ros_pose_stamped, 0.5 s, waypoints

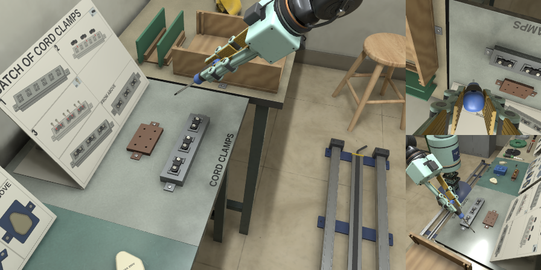R 594 -711 182, 67 -12 -73, -5 98 -20, 32. Camera 394 28 726, 21 -67 -71, -96 -29 0
pose: {position: {x: 0.5935, y: -0.7112, z: 0.1819}, orientation: {x: -0.058, y: 0.928, z: -0.086, w: 0.357}}
gripper: {position: 0.0317}

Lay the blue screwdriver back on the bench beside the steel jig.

pose: {position: {x: 0.5967, y: -0.7403, z: 0.1031}, orientation: {x: 0.086, y: 0.802, z: -0.037, w: 0.589}}
gripper: {position: 0.0000}
